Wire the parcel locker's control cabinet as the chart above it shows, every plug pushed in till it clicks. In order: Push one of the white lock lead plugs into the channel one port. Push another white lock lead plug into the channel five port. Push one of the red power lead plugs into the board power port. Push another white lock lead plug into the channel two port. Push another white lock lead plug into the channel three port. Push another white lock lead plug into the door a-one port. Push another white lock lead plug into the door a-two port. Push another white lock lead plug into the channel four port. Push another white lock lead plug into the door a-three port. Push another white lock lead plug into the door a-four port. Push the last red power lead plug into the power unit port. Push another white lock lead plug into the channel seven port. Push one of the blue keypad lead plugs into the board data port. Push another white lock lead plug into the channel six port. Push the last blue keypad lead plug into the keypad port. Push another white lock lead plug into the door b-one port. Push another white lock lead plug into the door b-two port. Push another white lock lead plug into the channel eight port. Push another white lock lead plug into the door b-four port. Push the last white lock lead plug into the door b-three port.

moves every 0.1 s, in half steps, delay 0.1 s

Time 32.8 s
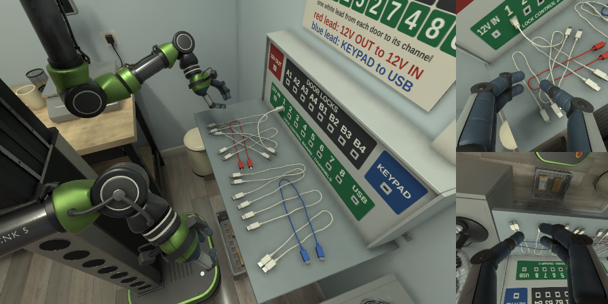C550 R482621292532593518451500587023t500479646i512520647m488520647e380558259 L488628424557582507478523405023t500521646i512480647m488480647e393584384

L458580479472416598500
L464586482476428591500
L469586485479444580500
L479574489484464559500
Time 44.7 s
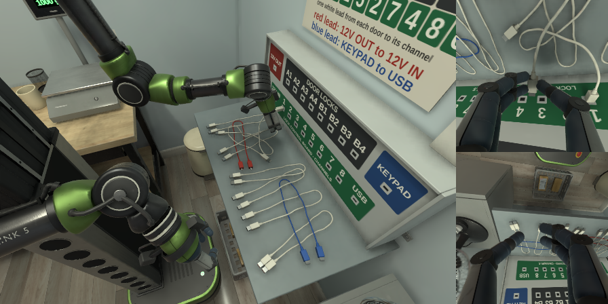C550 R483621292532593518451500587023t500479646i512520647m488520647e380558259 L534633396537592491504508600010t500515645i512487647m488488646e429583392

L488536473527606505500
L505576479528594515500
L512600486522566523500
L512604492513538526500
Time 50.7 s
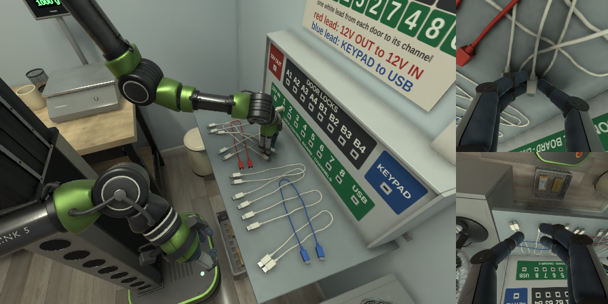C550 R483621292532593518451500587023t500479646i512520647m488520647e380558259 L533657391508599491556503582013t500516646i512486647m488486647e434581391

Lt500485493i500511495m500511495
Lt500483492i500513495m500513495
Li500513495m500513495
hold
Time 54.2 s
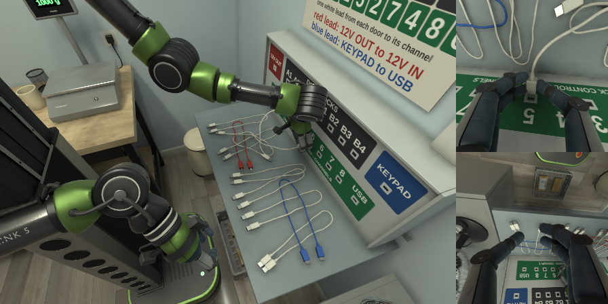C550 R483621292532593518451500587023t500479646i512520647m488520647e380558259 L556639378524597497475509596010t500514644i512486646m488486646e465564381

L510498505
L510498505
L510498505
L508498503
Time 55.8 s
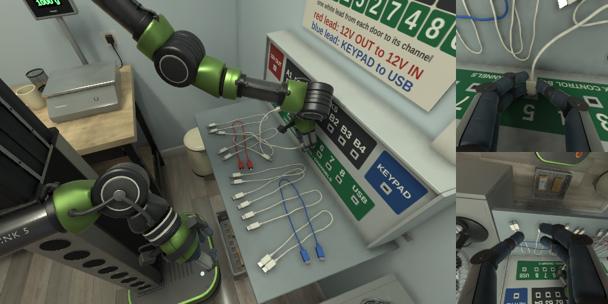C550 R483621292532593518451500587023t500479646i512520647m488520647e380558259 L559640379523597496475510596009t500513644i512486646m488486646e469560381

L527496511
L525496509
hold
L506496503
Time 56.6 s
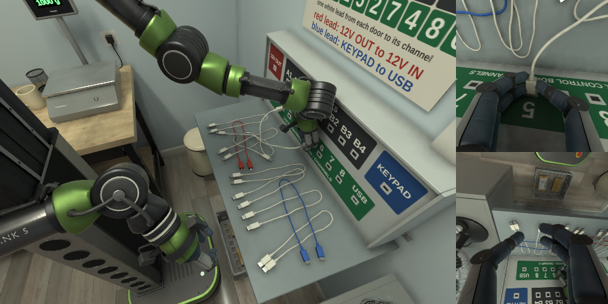C550 R483621292532593518451500587023t500479646i512520647m488520647e380558259 L560639379523597496475510596009t500512643i512486646m488486646e470559381

hold
hold
L494498500t500479489i500518492m500518492
L493496498t500493497i500506498m500506498
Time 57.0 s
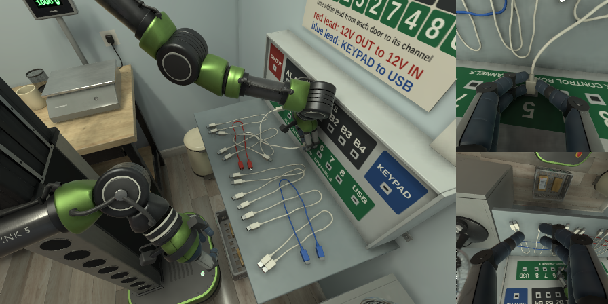C550 R483621292532593518451500587023t500479646i512520647m488520647e380558259 L560639379524597496475510596009t500512643i512486646m488486646e470560381

L489486497499498493500t500501500i500499500m500499500
L483474497496496481500t500502500i500498500m500498500
L463462496490488469500t500502500i500497500m500497500
L445454497482480457500t500502500i500496500m500497500
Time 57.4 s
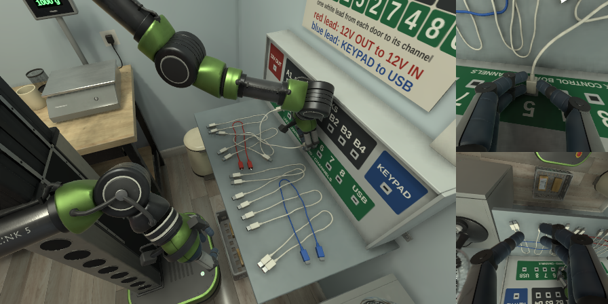C550 R483621292532593518451500587023t500479646i512520647m488520647e380558258 L560638379527596496474511596013t500515644i512485647m488485647e466563381

L426454501470466448500t500502500m500496500
L408458510456444445500t500503501i500497500
L392464519441422446500t500503501
L385470529431404455500t500503501
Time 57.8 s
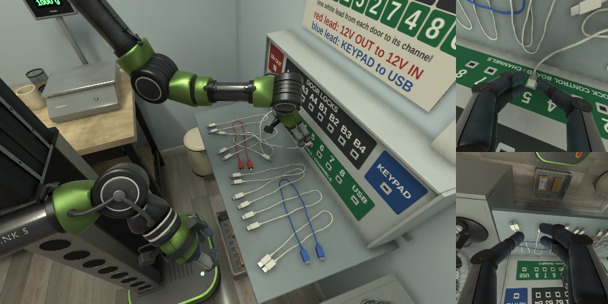C550 R483621292532593518451500587023t500479646i512520647m488520647e380558259 L551631378551586490465531588019t500517644i512481647m488481647e444577386

L380478536426394465500
L383484542426388479500
L384492546425386491500t500501500
L387496549428384499500
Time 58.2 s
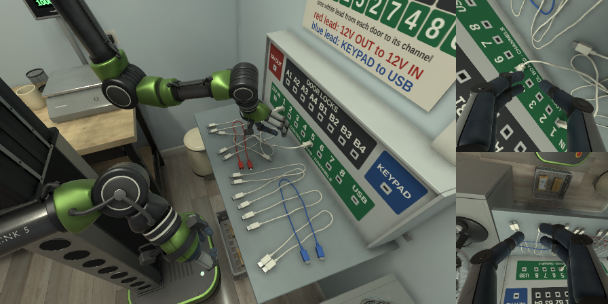C550 R483621292532593518451500587023t500479646i512520647m488520647e380558259 L533627383572569495439567542022t500520645i512480647m488480647e419585392

L389500555430382508500
L391504559433380516500
L392508563437380524500
L390514567441380531500
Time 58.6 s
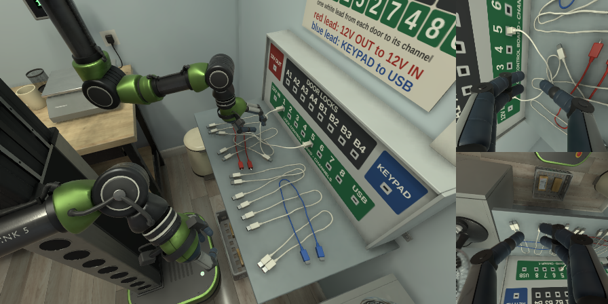C550 R483621292532593518451500587023t500479646i512520647m488520647e380558259 L516627392568572514433569472023t500521645i512480647m488480647e405586394

L390520570444380536500
L390528576446380542500
L393538579449382548500
L394554583452384554500
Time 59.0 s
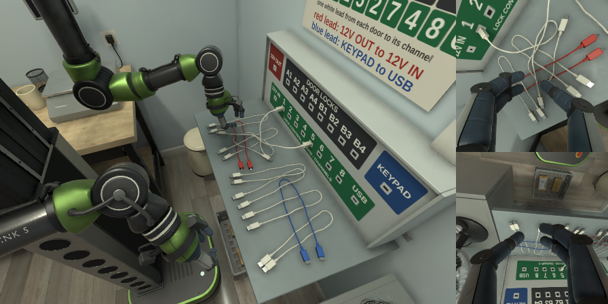C550 R483621292532593518451500587023t500479646i512520647m488520647e380558259 L498630403540588525461541417023t500521645i512480647m488480647e399585393

L401570579454394557500
L420584567460412554500
L442588552467436547500
L465576533475458535500
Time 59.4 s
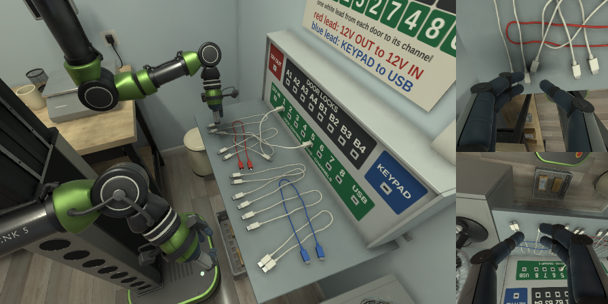C550 R482621292532593518451500587023t500479646i512520647m488520647e380558259 L482640416500599512509512401023t500521645i512480647m488480647e402586392

L483554516485476522500
L493532507491488511500
hold
hold
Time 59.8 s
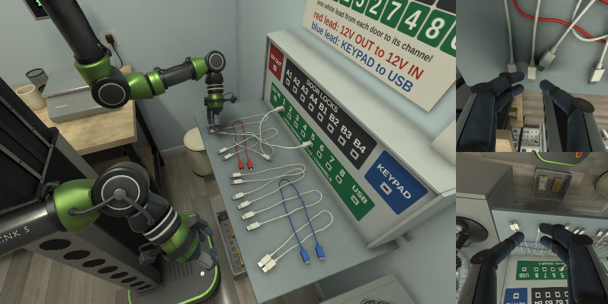C550 R483621292532593518451500587023t500479646i512520647m488520647e380558259 L477650419483599499526504404023t500521645i512480647m488480647e407586395

hold
hold
hold
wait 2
L500500500
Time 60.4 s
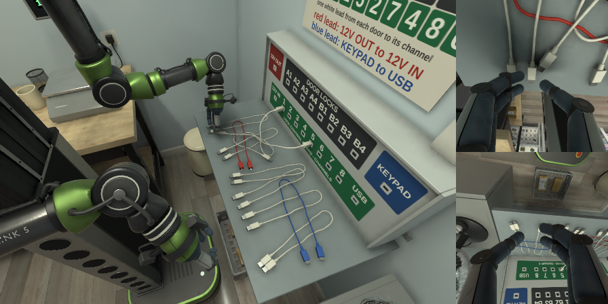C550 R483621292532593518451500587023t500479646i512520647m488520647e380558259 L477651419483598499527503404023t500521645i512480647m488480647e408586395

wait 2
L506490492503506494500
L512480483506516486500
L519468468515534469500
L524462455521552453500
L527460447526574437500
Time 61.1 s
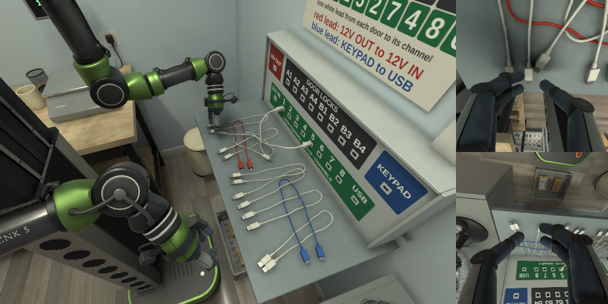C550 R483621292532593518451500587023t500479646i512520647m488520647e380558259 L480648417492600504517506402023t500521645i512480647m488480647e403586393

L529462443531590427500
L530468444533602425500
L530472447535608426500
L530478450538612429500
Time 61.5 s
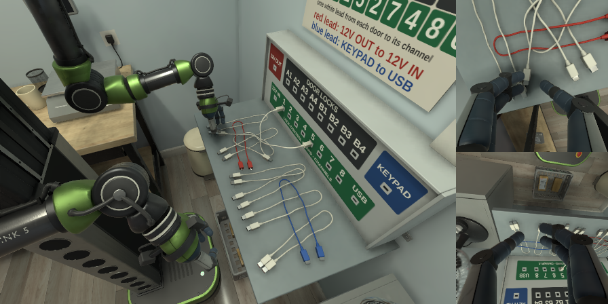C550 R482621292532593518451500587023t500479646i512520647m488520647e380558259 L486642408534593514475524406023t500521645i512480647m488480647e388584388

L530484453540614432500
L530488456543614435500
L530490456547616439500
L530494458550616442500
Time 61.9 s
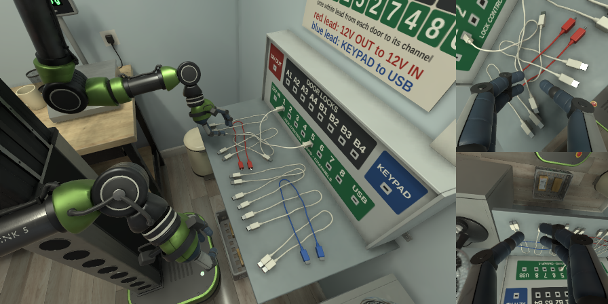C550 R482621292532593518451500587023t500479646i512520647m488520647e380558259 L491640402567574502444553436023t500521645i512480647m488480647e381582386

L528496460553616445500
L528498463557616449500
L528498465559616452500
L529500467562616455500
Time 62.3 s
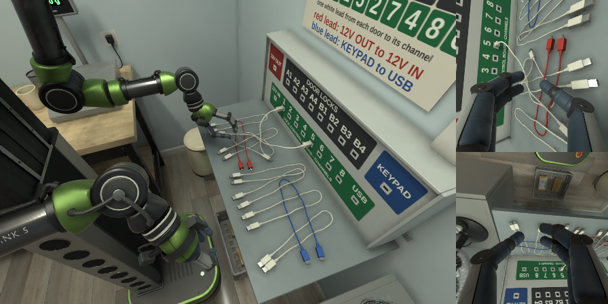C550 R482621292532593518451500587023t500479646i512520647m488520647e380558259 L496638395579554472442581493023t500521645i512480647m488480647e381582386

L528502468562616458500
L529502470565616461500
L529502470568614461500
L528504471570614464500
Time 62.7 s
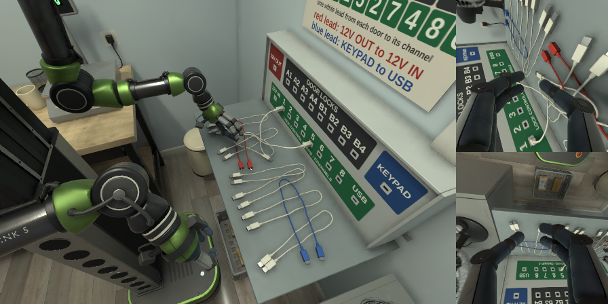C550 R482621292532593518451500587023t500479646i512520647m488520647e380558259 L500638389565551443476584548023t500521645i512480647m488480647e386584389

L528504471572614465500
L526506470573614467500
L528506468575612468500
L528508468575612468500
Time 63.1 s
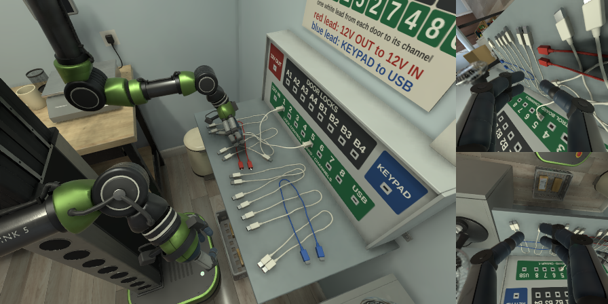C550 R483621292532593518451500587023t500479646i512520647m488520647e380558259 L504639384536565433531559575023t500521645i512480647m488480647e394585392

L526512467574610471500
L525516465576610473500
L525520465576608475500
L524530467570598481500
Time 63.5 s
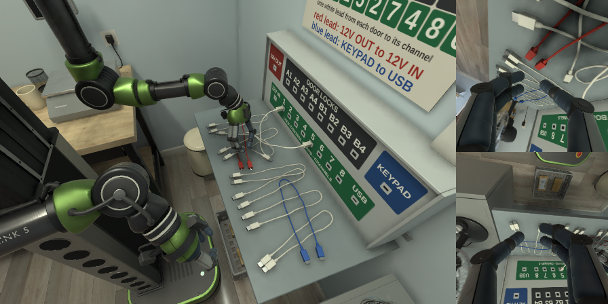C550 R483621292532593518451500587023t500479646i512520647m488520647e380558259 L508641379512586450580522556023t500521645i512480647m488480647e401586394

L522540468557584488500
L518544475538556497500
L513540485521532502500
L504528493
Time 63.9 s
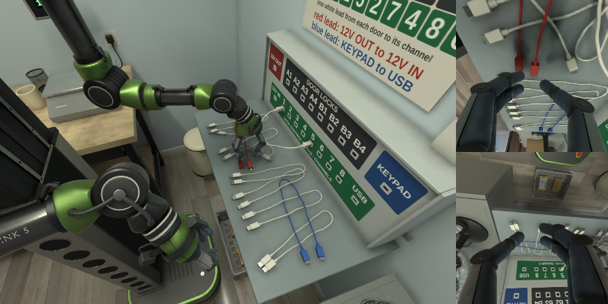C550 R483621292532593518451500587023t500479646i512520647m488520647e380558259 L512648374501598480599502514023t500521645i512480647m488480647e409586394

L501514499503504503500
hold
hold
hold
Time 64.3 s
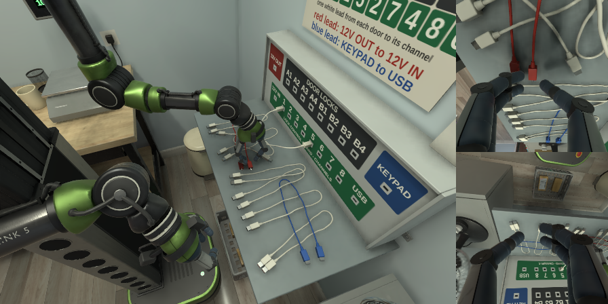C550 R483621292532593518451500587023t500479646i512520647m488520647e380558259 L512651374499598483599503510023t500521645i512480647m488480647e410586394

L499506501500492500500t500501500
L498516504499484499500t500497499i500503499m500503499
L498530504499484499500t500499500i500502500m500501500
L497540503t500496499i500504499m500504499
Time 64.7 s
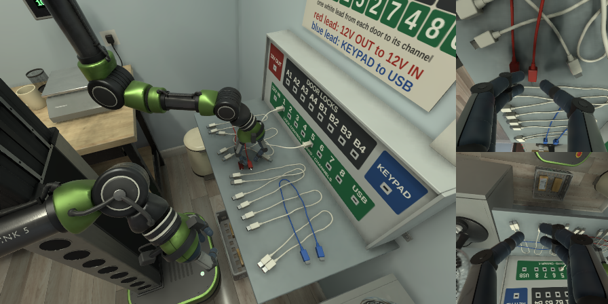C550 R483621292532593518451500587023t500479646i512520647m488520647e380558259 L512652374499598482599503515021t500520645i512481646m488481646e410586394

L497540503t500491497i500507498m500508498
L499530501500498500500t500501500i500499500m500499500
L499518501t500503502i500498501m500498501
Li500496502m500496502
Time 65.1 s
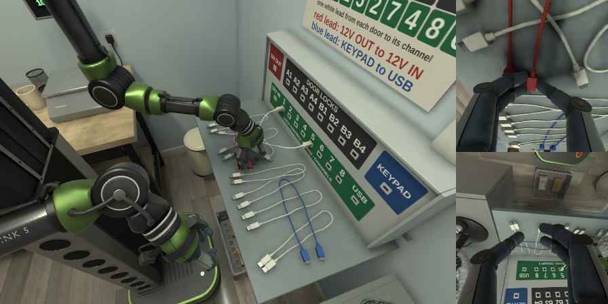C550 R483621292532593518451500587023t500479646i512520647m488520647e380558259 L512658374500598482598503518014t500516644i512485645m488484645e411586393

Li500496502m500498501
L497504500i500496501
Li500495502
hold
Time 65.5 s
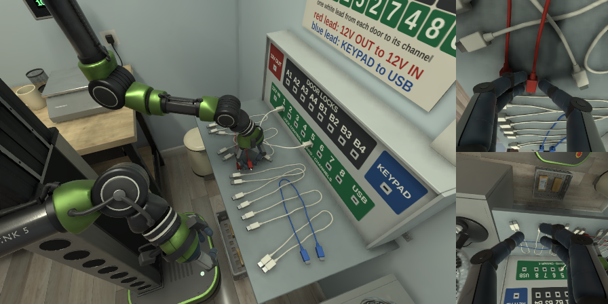C550 R483621292532593518451500587023t500479646i512520647m488520647e380558259 L512658374501598482598503518019t500519645i512484646m488482647e411586393

Li500495502
Lt500495500i500502501m500506500
Li500503501
L497506500t500495500i500504501
Lt500499500i500504501m500501500
